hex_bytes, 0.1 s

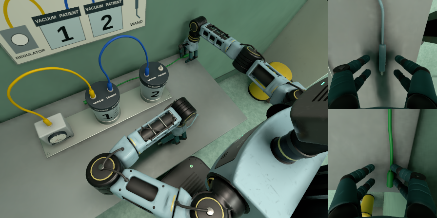R 242 806 788, -3 100 -2, -58 0 81, 32, tips 18 -24 131, 19 25 131, -19 32 131, -19 -25 131. L 140 765 290, 1 100 0, 54 -1 -84, 52, tips 18 34 131, 19 -34 131, -19 -34 131, -19 34 131. Base. Camera 831, 12 88 47, 99 -13 0

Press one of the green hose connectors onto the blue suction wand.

8007FD811800800800D7A800800800800800800800800800800800800800800800800800800896800800800800800800800800800800800800800800800
